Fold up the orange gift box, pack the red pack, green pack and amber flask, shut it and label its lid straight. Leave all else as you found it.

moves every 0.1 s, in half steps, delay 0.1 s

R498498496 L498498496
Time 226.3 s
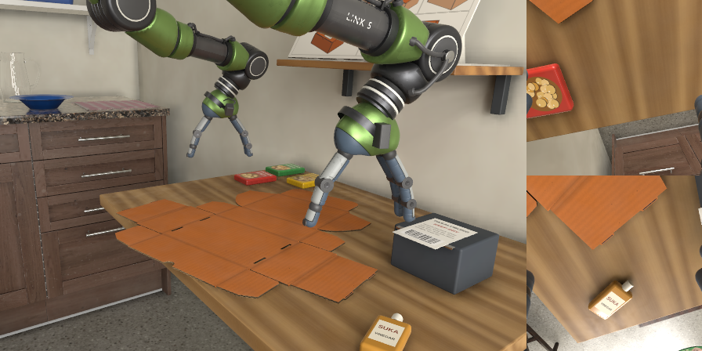C515 R533552397500600500596500528126t500425646i512574647m488574647e479466362 L472558524500600500404500472126t500575645i512426647m488426647e429476472

hold
hold
L499496498
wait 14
R498498496501500497500t500501500i500499500m500499500 L498498496502500499500t500499500i500501500m500501500
R500500496505504488500t500509500i500491500m500491500 L503498494505496493500t500491500i500509500m500509500
R500500491509510475500t500512500i500488500m500488500 L509496491508494485500t500488500i500512500m500512500
R501500488514514466500t500511499i500489499m500489499 L514496488511490478500t500489500i500511500m500511500
R499498485515516463500t500510499i500490499m500490499 L517496484512488476500t500489500i500511500m500511500
R496498475511526474500t500511500i500489500m500489500 L523496475515478476500t500489500i500511500m500511500
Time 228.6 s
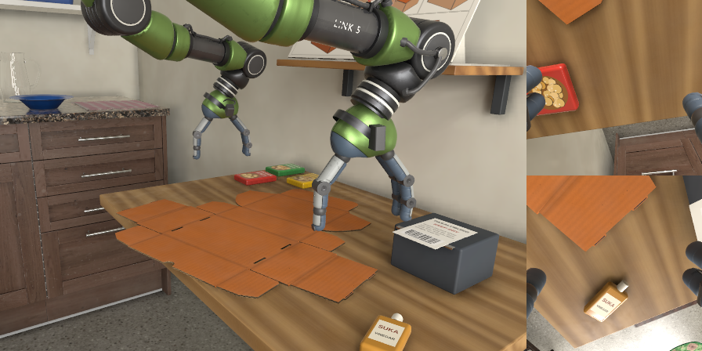C515 R534552397509600503596490524108t500437646i512562647m488562647e472473358 L473558524505600503405506469109t500564646i512438647m488438647e426479469

R493500465510536488500t500512500i500488500m500488500 L531496459513468477500t500489500i500511500m500511500
R488502456508544498500t500512500i500488499m500488499 L533496447510460481500t500489500i500511500m500511500
R484504452507548505500t500512495i500488494m500488494 L531494439507454483500t500489497i500511496m500511496
R478504449506550508500t500512490i500487489m500487489 L524494433503452485500t500489492i500511491m500511491
R473504449506550511500t500513485i500487486m500487486 L518494430502450486500t500488486i500513485m500513485
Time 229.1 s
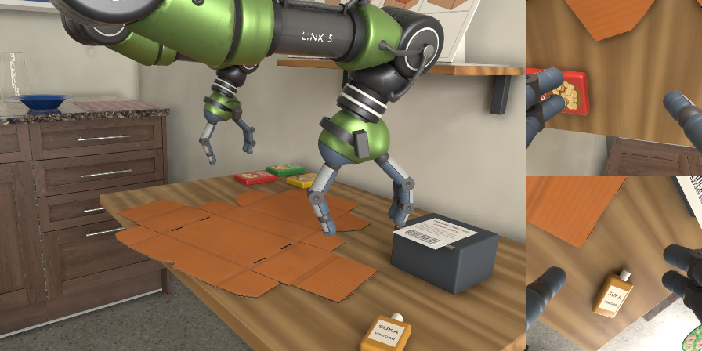C515 R533552391521598506598479501072t500454644i512544645m488544645e462481350 L479558517517597514415522452075t500547645i512455646m488455646e420484461

R466504448506548511500t500512489i500489490m500489490 L509494427499452485500t500488487i500512488m500512488
R462504450505548509500t500511494i500490495m500490495 L506494425497452486500t500489491i500511492m500511492
R457504452505548509500t500510498i500491498m500491498 L500494423494452488500t500489496i500510497m500510497
R455504453505548509500t500507497i500495498m500495498 L497494420492450489500t500498498i500501499m500501499
R452504455505546509500t500504499i500497499m500497499 L492494416490450489500t500490496i500507498m500507498
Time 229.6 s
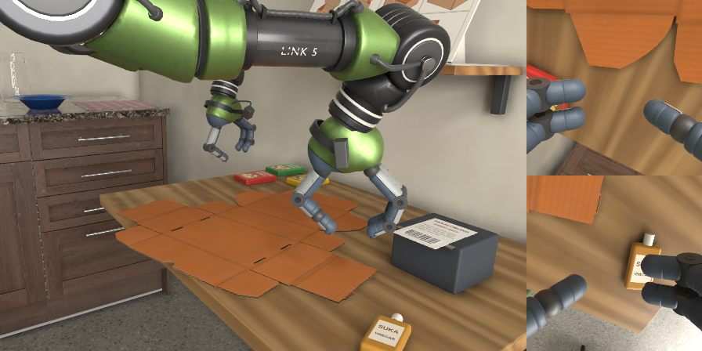C515 R527553381516599503594486468035t500473630i512526631m488526631e455486342 L482557504521596520437529428038t500528630i512474631m488474631e413488453

R448504457505546509500t500506498i500496499m500496499 L489494413487450493500t500497499i500502499m500502499
R445502459506546508500t500510495i500492497m500492497 L483494412486452494500t500491497i500507498m500507498
R441502461507546510500t500501500i500499500m500499500 L481494411482452496500t500501502i500501501m500501501
R438502463507546510500t500496502i500502501m500502501 L475496409480454497500t500497500i500503500m500503500
R435504466507544510500 L472496408479454499500t500503502i500499501m500499501
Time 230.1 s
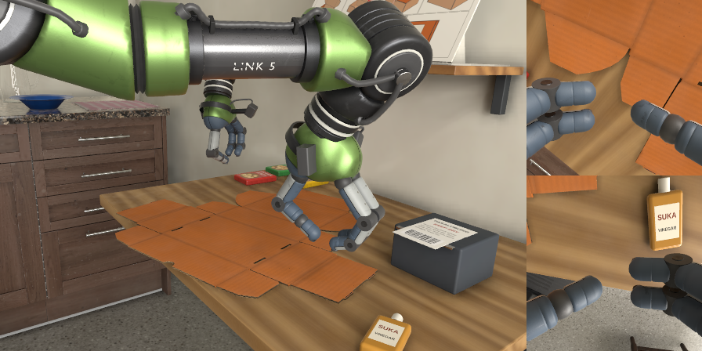C515 R517554373511599503580493440018t500483626i512518628m488518628e443490336 L480556487519596520466525409024t500520627i512479629m488479629e404491444

R434504469507544510500i500502501m500502501 L468496404476456501500i500499501m500499501
R433502472508544511500 L467496402474456502500
R432502474511542512500 L463496400471458506500
R430500478511542512500 L461498399470458507500
R429500481511540512500 L458498398469460509500
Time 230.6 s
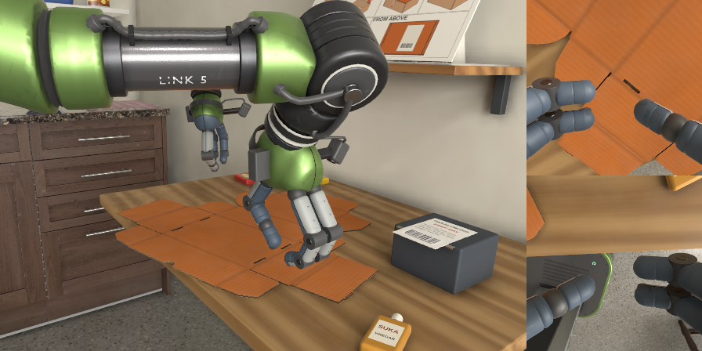C515 R505555367504600506559502419027t500477629i512522630m488522630e428492331 L475555469513599510495510401027t500523629i512479630m488479630e394493437

R428500483510540515500 L456498399467462510500
R427500486510540515500 L455498397466464513500
R430500487510538515500 L456498403468466512500
R448500491508528511500 L467500427476474510500
hold
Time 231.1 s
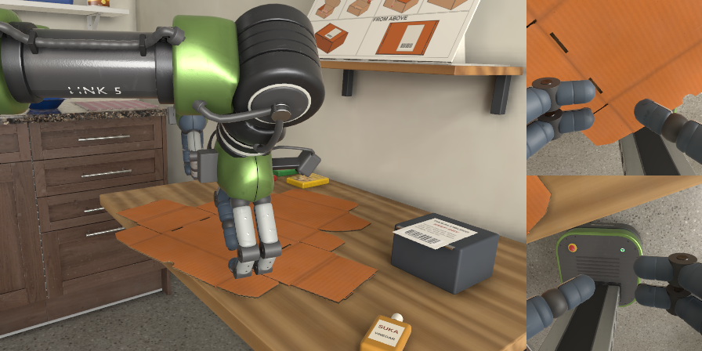C515 R491555364497599512534513407027t500477629i512522630m488522630e413492329 L466555448505599491521490403027t500523629i512479631m488479631e383492432

hold
hold
hold
hold
L497498499
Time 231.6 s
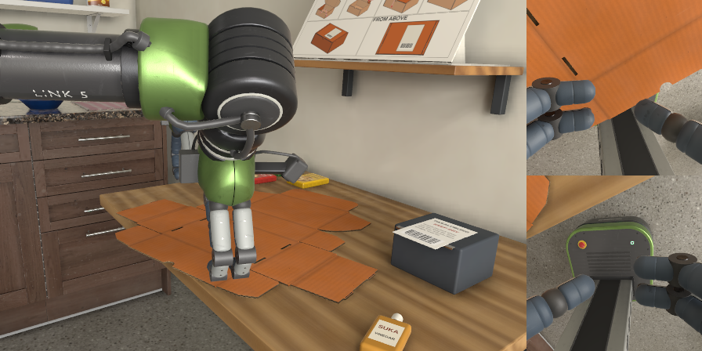C515 R487555363495599515527516405027t500477629i512522630m488522630e410492328 L464555443504599485528485405027t500523629i512479631m488479631e380492430

hold
R496498497
hold
hold
R497498499
hold
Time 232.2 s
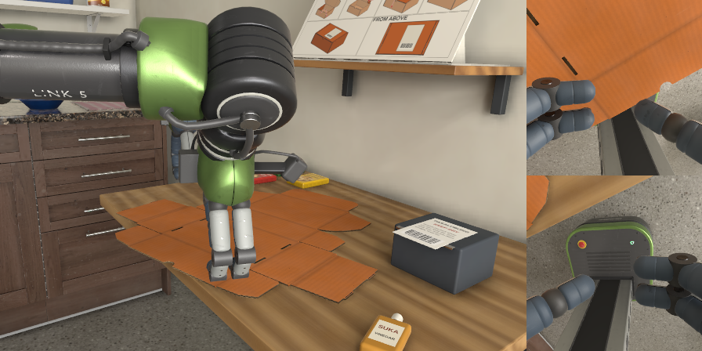C515 R487555363495599515528516405027t500477629i512522630m488522630e410492328 L464555443504599485528485405027t500523629i512479631m488479631e380492430

hold
B500499503
B501495512
B502489526
B503483541
B504478553
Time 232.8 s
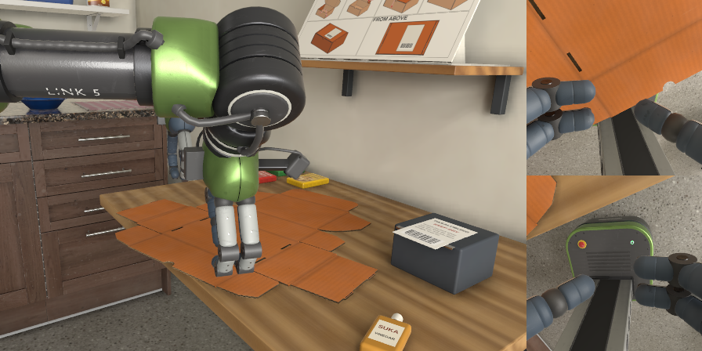C515 R489555366495599514532515407027t500477629i512522630m488522630e412492327 L462555445505599485532484407027t500523629i512479631m488479631e379492428

B506474563
B507471571
B507469577
B507468580
B507468579
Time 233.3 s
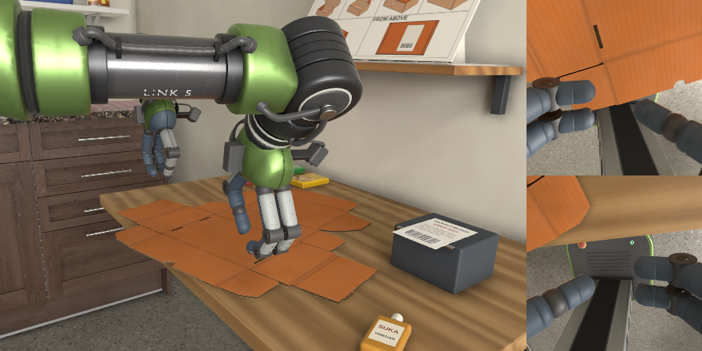C515 R496555378491599513553516417027t500477629i512522630m488522630e430492323 L451555448508599487554485417027t500523629i512479631m488479631e375492414

B507469576
B507471571
B506475563
B505479553
B503484540
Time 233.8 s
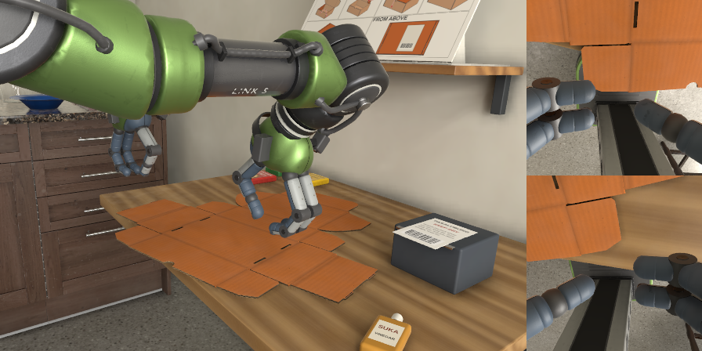C515 R501555392488599510573516433027t500477629i512522630m488522630e451492322 L440555449511599489573485433027t500523629i512479631m488479631e374492396

B502489526
B500495512
hold
hold
hold
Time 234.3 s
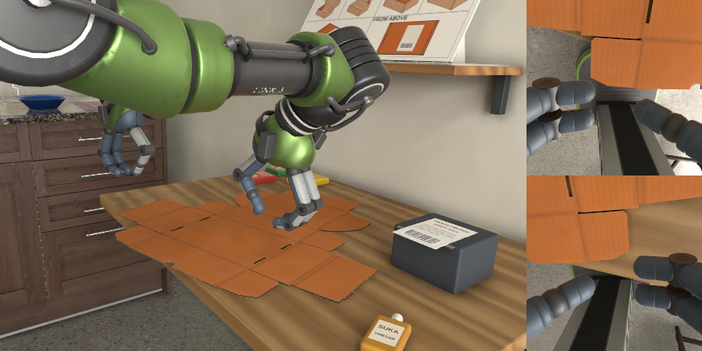C515 R501555396488599510577516438027t500477629i512522630m488522630e457492323 L437555448511599490577485438027t500523629i512479631m488479631e375492390

hold
hold
hold
hold
hold
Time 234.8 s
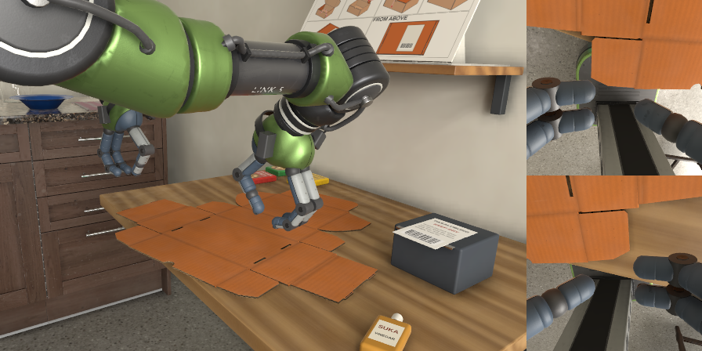C515 R501555396488599510577516438027t500477629i512522630m488522630e457492323 L437555449511599490577485438027t500523629i512479631m488479631e375492390

hold
R499508498e500508500 L499508498e500508500
R499524498e500524500 L499524498e500524500
R499544498e500542500 L499544498e500542500
R499558498e500554500 L499558498e500554500
R499566498e500558500 L499566498e501558502
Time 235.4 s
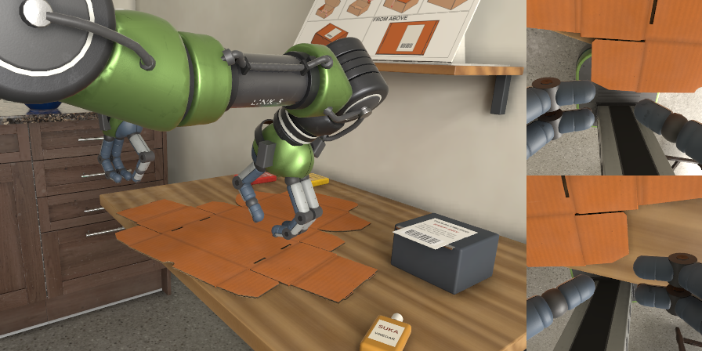C515 R501559396488599510577516438027t500477629i512522630m488522630e457494323 L437559449511599490577485438027t500523629i512479631m488479631e375494390

R499564498e500558500 L499564498e500558500
R499552498e500558500 L499552498e500558500
R499532498e499544498 L497532499e499544498
hold
hold
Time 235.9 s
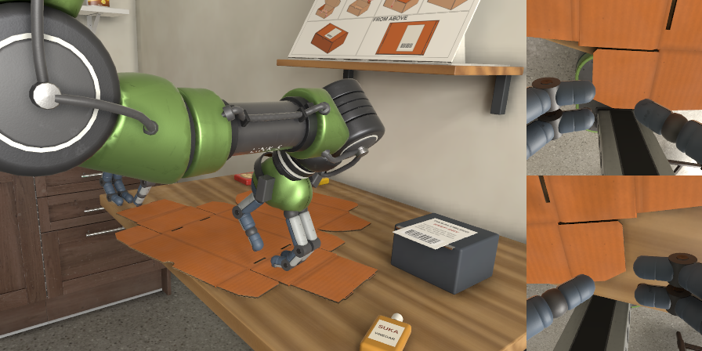C515 R501569396488599509577516438027t500477629i512522630m488522630e457505323 L437569449511599490577485438027t500523629i512479631m488479631e375505390

L499500498
hold
hold
R494534505 L495534498
R489564508500498500500 L491564500502498499500
R489580508 L490580498
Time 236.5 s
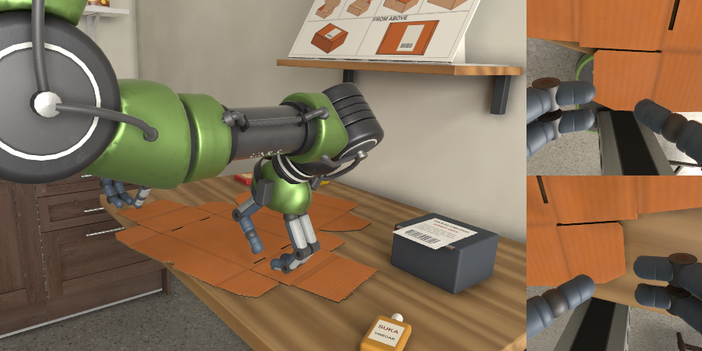C515 R501572396488599510577516438027t500477629i512522630m488522630e458507323 L437572449512599490577485438027t500523629i512479631m488479631e375507390

R492570506 L495570498
R495546503 L496544497
R497524499502500499500 L499522498
L499508498
hold
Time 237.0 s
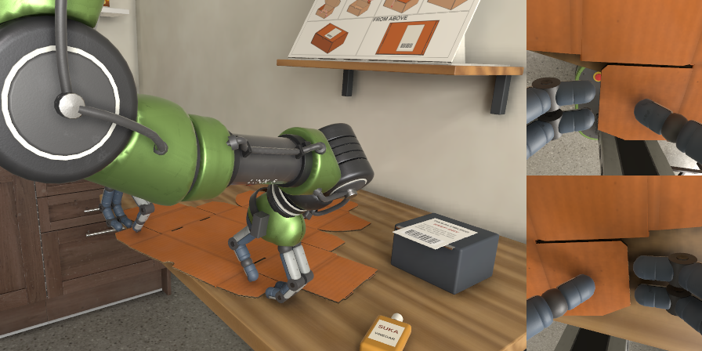C515 R500582398487599509577516439027t500477629i512521630m488521630e460507325 L436582449512599491578485439027t500523629i512479631m488479631e376507391

hold
Ri500501501m500501501
R497500499
R494500501 L502498495
R490500503 L504498491
R487502505i500501501m500501501 L509500486
R485500506 L510498488
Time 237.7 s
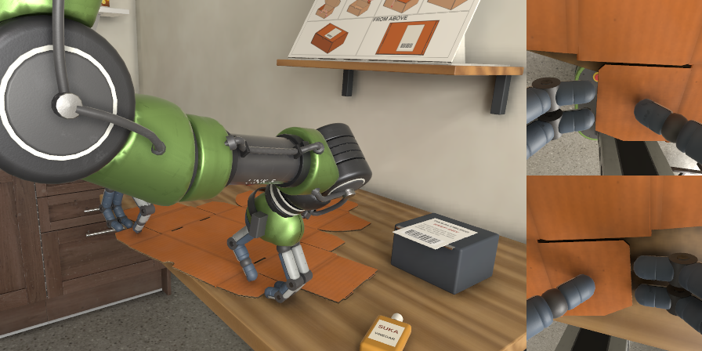C515 R499582398488599510577516439027t500477629i512522630m488522630e459507325 L436583448512599491578485439027t500523629i512479631m488479631e376507391

R487490505 L508488489
R487476505 L507474492499500498500
R485462506 L509460491
R482448509i500497500m500497500 L514448488
R473442517i500495499m500495499 L523442479
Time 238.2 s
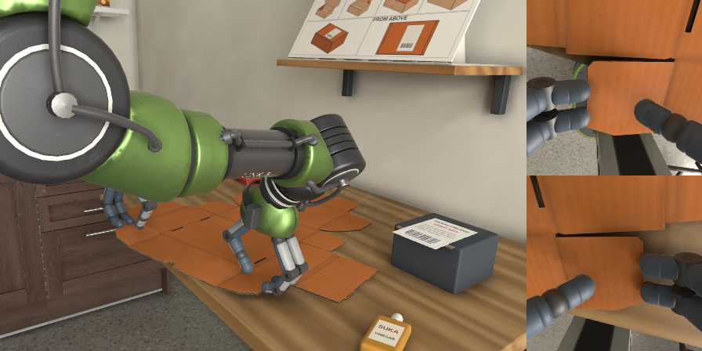C515 R498579399488599510577515438032t500477629i512526632m488526632e459507324 L438579446512599491578485439031t500523629i512475632m488475632e375507390

R464440526i500494498m500494498 L533442472i500505498m500505498
R452446534i500492497m500492497 L543446462i500507498m500507498
R444458540i500490497m500490497 L551458455i500508497m500509497
R437478544502500504500i500490497m500490497 L558478452496500497500i500509498m500509498
R435500543504500507500i500491499m500491499 L560500451495500496500i500507499m500507499
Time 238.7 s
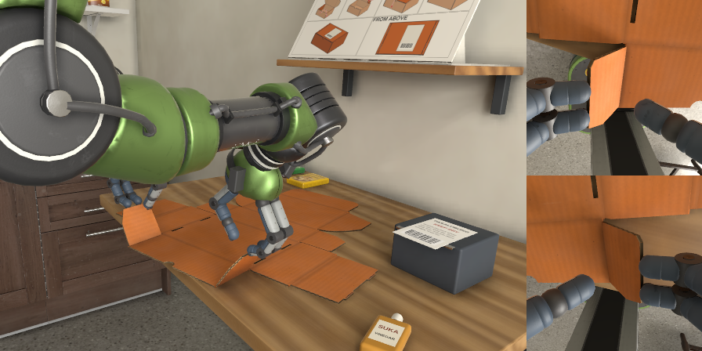C515 R491567404489599510577515438029t500477629i512523629m488523629e458506321 L444568441512599491578485439029t500523629i512478629m488477629e372506389

R434526539506500511500 L558524456491500491500i500503501m500504501
R438544528510500515500i500500503m500500503 L554542461488500486500i500499503m500500503
R443558516511500517500i500505505m500505505 L546556471487500484500i500495506m500495506
R452556512514500518500i500505503m500506502 L540556477486500482500i500495503m500495504
R463552506511500512500i500504502m500505501 L530552484491500487500i500496501m500496503
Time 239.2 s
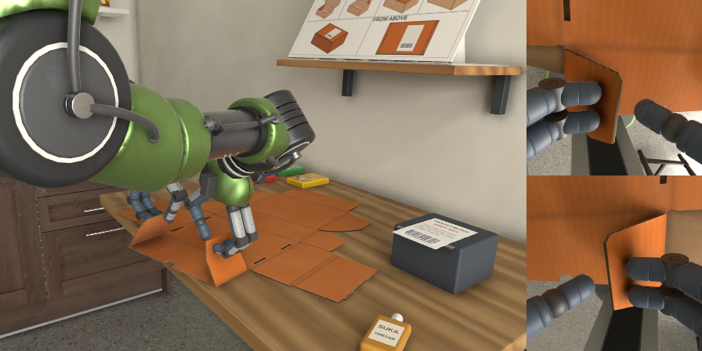C515 R479573411482597514576523439023t500477629i512518630m488517630e460507320 L455573434518597485576477440024t500523629i512482630m488482630e372507392

R472548503i500504501 L520548487493500490500i500497500m500496502
R483536502505500504500i500504501 L511536492497500495500
R491520500504500500500 L504522495500500496500m500497501
R497496499514500493500i500503501 L501496497512500489500m500497501
R500482500524500481500 L496480497524500481500m500497502
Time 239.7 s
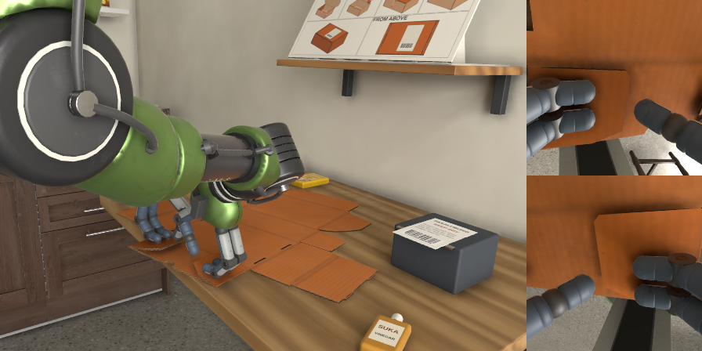C515 R475580412478596519575529440027t500477629i512521630m488521630e460506320 L458580432523596482575471440027t500523629i512479630m488479630e374507394

R504470500531500473500m500501501 L494470497534500475500
R509464500534502466500m500501501 L490464498542498473500m500497501
R512464496534502462500i500499499 L486466498545496474500
R513470495533504460500 L483468502546496476500m500499500
R519474497532504458500 L482474505547494478500
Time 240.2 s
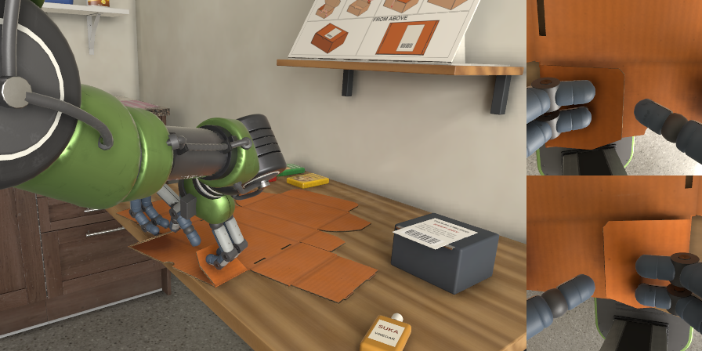C515 R477575412496593537580525445028t500477629i512523631m488522631e455504310 L458575432537593505571475435029t500523629i512478630m488476632e365505386

R523480497531506459500 L481480512546494480500
R530486493528510458500 L481488519547490482500m500501499
R536494490528512458500 L480494526548488484500
R539498489525514458500 L477498530548486484500m500502499
R542500489525516458500 L476500533549484486500
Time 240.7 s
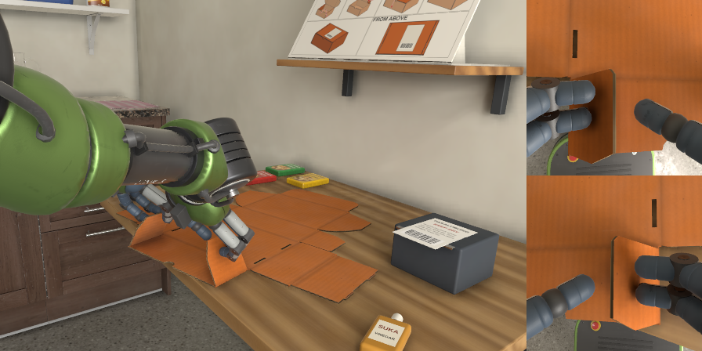C515 R483571412523581554582513445028t500477629i512522631m488522631e452500298 L454571436547581535573487432029t500523629i512478630m488477631e353500378

R542502489524516456500 L475502534547484487500
R542504489523516458500 L475502534545484488500
R531502491517510468500 L482502525533490490500
L487502514520494494500
hold
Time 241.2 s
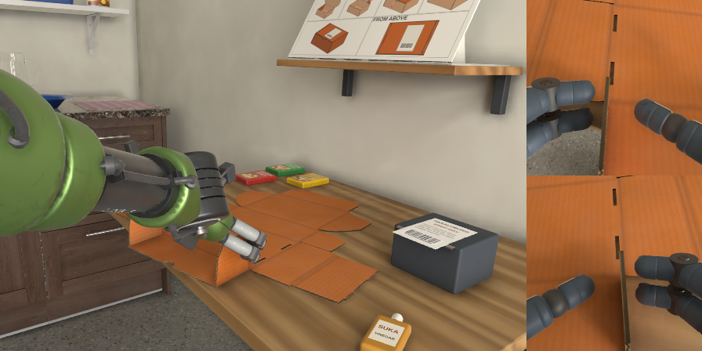C515 R491571410547563562579501439028t500477629i512522631m488522631e453498292 L450571443549563560578499437028t500523629i512478630m488478631e346497377

R502502499501502497500
hold
R500500500
hold
hold
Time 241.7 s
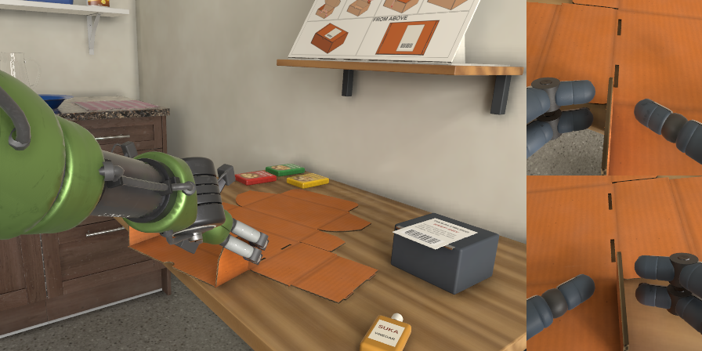C515 R492571410549561562578500438028t500477629i512522631m488522631e454497292 L450571443549561562578500438028t500523629i512478630m488478631e345497377

R500500500t500504500i500496500m500496500 Lt500496500i500504500m500504500
Ri500495500m500495500 Li500505500m500505500
Rt500505500i500495500m500495500 Lt500495500m500505500
Rt500504500i500495500m500495500 Lt500496500i500505500m500505500
Rt500504500i500495500m500495500 Lt500496500i500505500m500505500
Rt500504500i500495500m500495500 Lt500496500i500505500m500505500
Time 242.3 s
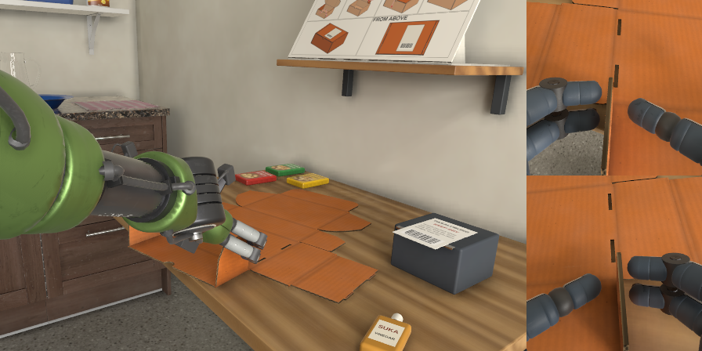C515 R492571410549561562578500438017t500483629i512517631m488517631e454497292 L450571443549561562578500438018t500518629i512483630m488483631e345497377

Rt500504501i500495500m500495500 Lt500496500i500505500m500505500
Rt500504501i500495500m500495500 Lt500496500i500505500m500505500
Rt500505500i500495500m500495500 Lt500496500i500505500m500505500
Rt500505500i500495500m500495500 Lt500496500i500505500m500505500
Rt500505500i500495500m500494500 Lt500496500i500505500m500505500
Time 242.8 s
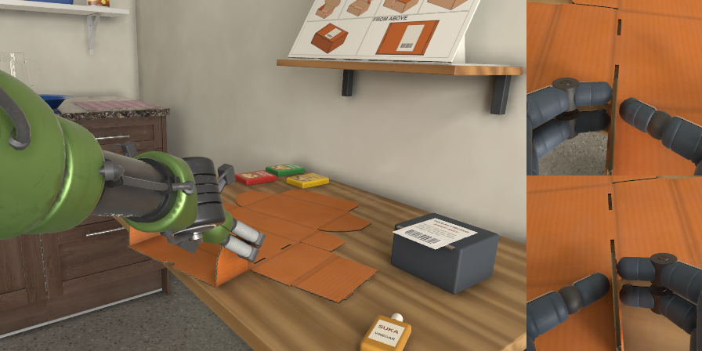C515 R492571410549561562578500438004t500489630i512510631m488510631e454497292 L450571443549561562578500438004t500512629i512491630m488491631e345497377

Rt500502499i500499499m500498499 Lt500499500i500501500m500501499
Rt500507495i500496497m500495496 Lt500496497i500503498m500503497
Rt500511490i500492494m500491493 Lt500491493i500506495m500507495
R499500498t500512490i500491494m500490493 Lt500488491i500509494m500510494
R493500490t500512492i500490495 L493500490
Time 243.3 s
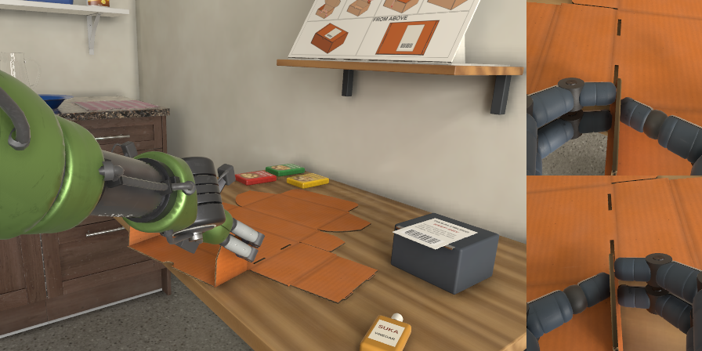C515 R492571410549561562578500438000t500492629i512507630m488507630e454497292 L450571443549561562578500438000t500509628i512494630m488493630e345497377

R486498482499498503500m500490495 L488498481498500501500
R488496486489498510500 L491498482489500508500
R494496497478498518500 L498496492477500517500
R503496505468500526500 L506496503468500526500
R510496511463500528500 L507498510464500530500
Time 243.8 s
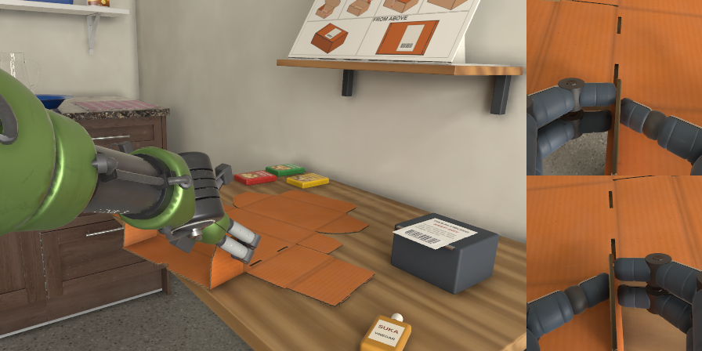C515 R490571408546566560579500438000t500492628i512507630m488508631e453497291 L448571441547565559578500438000t500508628i512494630m488493630e344496376

R513498511460500532500 L509498513460500532500
R513500511460500532500 L507500514460498532500
R513502511459502533500 L508502516459498533500
R512502514458502531500 L510502515459498533500
R513504516458500531500t500511492m500489493 L511504517459500533500
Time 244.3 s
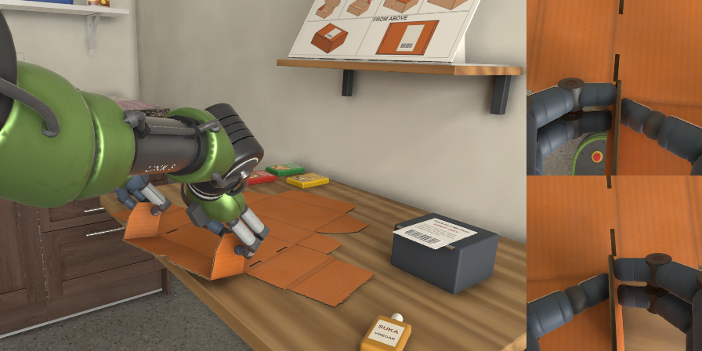C515 R491571409532586541579500438000t500492629i512507630m488508631e452501301 L450571442532586541578500438000t500508628i512494629m488493630e353500379

R516504517460500532500 L515504519460500532500
R516506518460500532500 L516506521460500532500
R517508520460500532500 L516508521460500532500
R518508522459500533500 L517510523459500533500t500490495m500510494
R518510522459500533500 L517510523459500533500
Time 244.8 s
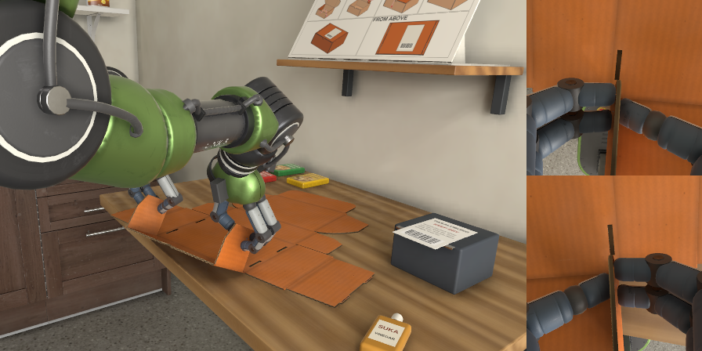C515 R494572412513598517578500438000t500493628i512507630m488507631e459506317 L452572445513598517579500438000t500508627i512493629m488493630e368506389

R519512524460500532500 L519512524458500531500
R517514525460500532500 L519516524459500530500
R521522527466500529500 L521522527465500527500
R523530531470500525500 L525530530470500525500
R523540531480500517500 L524540528479500516500
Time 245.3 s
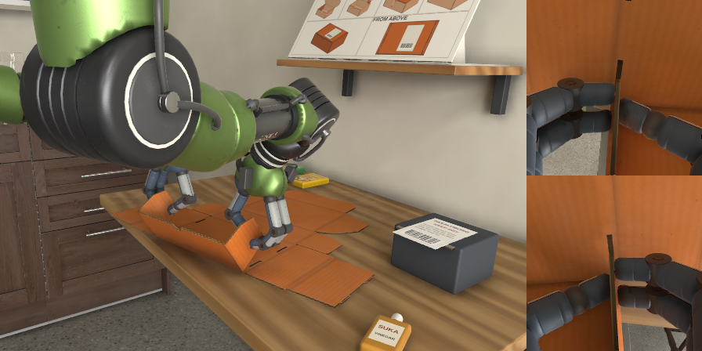C515 R497574416492599490578500438000t500493628i512507630m488507630e470507337 L455574449492599490578500438000t500508628i512493630m488493630e385507405

R518544527 L520546526
R512536519t500510494i500490493 L513538516495500503500
hold
R502510504
R501506502502500499500
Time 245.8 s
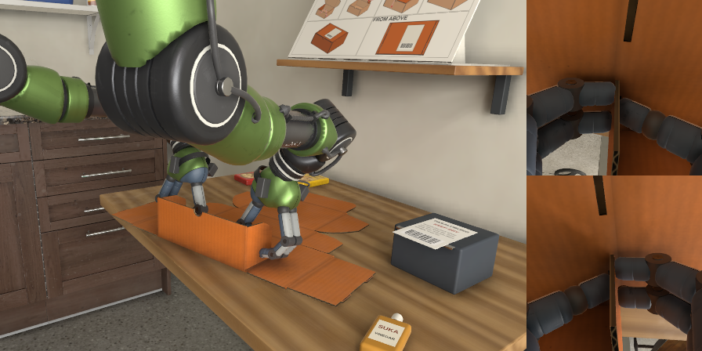C515 R500581420485597480579500438000t500493628i512507631m488508630e478505349 L458581454484597481578500438000t500508628i512493630m488493629e394505415

Li500510493
hold
R500500500500500500500 L500500500500500500500
hold
hold
Rt500510495i500489492
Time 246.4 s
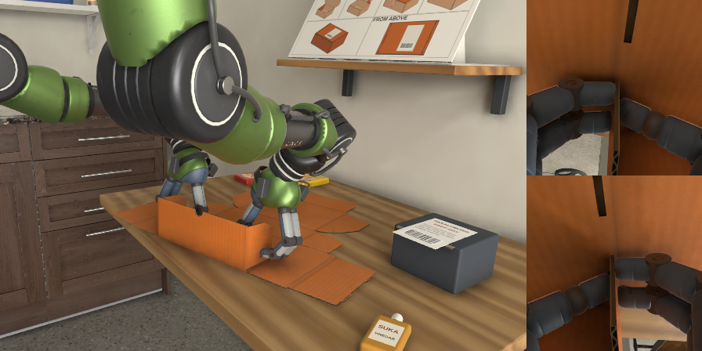C515 R500581420485597480579500438000t500493628i512507631m488507630e478505350 L458581454484597481578501438000t500508628i512493630m488493629e395505415

hold
R499498498500500500500 L499498498500500500500
hold
hold
hold
